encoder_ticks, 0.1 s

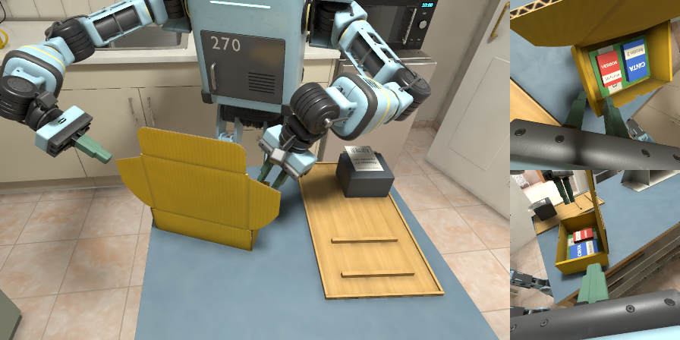R joints 83 40 -74 66 131 -69 -76, 573 -174 178, 0 84 -55, 100 -2 -2, 0. L joints 75 41 -59 92 83 -87 16, 510 187 141, 4 -35 -94, -49 -82 29, 27. Torso joints 502. Base. Camera 1023 279 612, -74 -18 -64, -26 97 3
2996,2506,1208,2795,3536,1261,1179,0,2899,2511,1372,3098,2997,1064,2234,27,502,0,0,2048

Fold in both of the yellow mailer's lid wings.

2992,2471,1227,2730,3552,1233,1136,0,2864,2560,1429,3069,3078,1107,2000,23,502,0,0,2048
